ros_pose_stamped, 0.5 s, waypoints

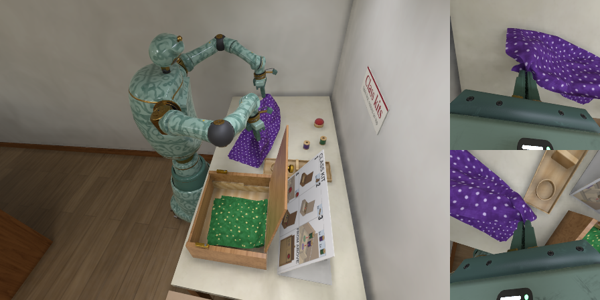R 460 -192 182, 13 -3 -99, 41 -91 8, 3. L 555 187 181, 13 -4 -99, -30 -95 0, 3. Base. Camera 362 -1029 959, -6 71 -70, 99 -5 -14
right_pose: {position: {x: 0.4600, y: -0.1919, z: 0.1824}, orientation: {x: 0.975, y: 0.213, z: 0.062, w: 0.028}}
right_gripper: {position: 0.0027}
left_pose: {position: {x: 0.5546, y: 0.1868, z: 0.1805}, orientation: {x: 0.986, y: -0.152, z: 0.066, w: 0.009}}
left_gripper: {position: 0.0027}
base: {forward: 0.0000, left: 0.0000, turn_left: 0.000}

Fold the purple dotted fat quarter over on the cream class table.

right_pose: {position: {x: 0.5437, y: -0.2254, z: 0.1967}, orientation: {x: 0.969, y: 0.212, z: 0.116, w: 0.056}}
right_gripper: {position: 0.0048}
left_pose: {position: {x: 0.6336, y: 0.1549, z: 0.1946}, orientation: {x: 0.980, y: -0.152, z: 0.128, w: 0.015}}
left_gripper: {position: 0.0046}
